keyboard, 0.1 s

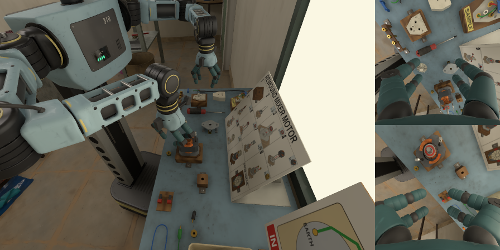R -75 431 372, 0 100 0, 76 0 -65, 33, tips 19 -25 109, 19 25 109, -19 25 109, -19 -24 109. L 53 411 694, 0 100 0, 87 1 -50, 65, tips 19 41 131, 19 -40 132, -19 -39 132, -19 39 131. Base. Camera 619, -5 70 71, 100 7 0

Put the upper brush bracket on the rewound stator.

R> a9 r10 s20 L> d2 f14 s13 e8 z3
